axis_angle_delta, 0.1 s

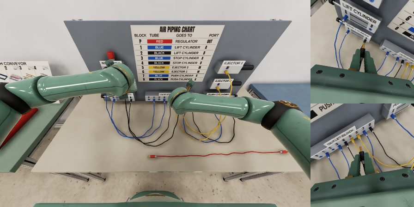R 517 -135 981, 63 -23 -74, -33 -94 1, 12. L 521 152 1060, 63 21 -75, 31 -95 -2, 12. Base. Head 0 47. Camera 142 0 1385, 68 0 -73, 0 -100 0

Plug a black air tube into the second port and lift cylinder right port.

right position: 2.5 3.7 -3.3; rotation: 0.07 -0.06 1.00 7.5; gripper: 0.0
left position: 2.8 0.7 -2.2; rotation: 0.00 -0.06 -1.00 7.5; gripper: 0.0
base: 0.0 0.0 0.0
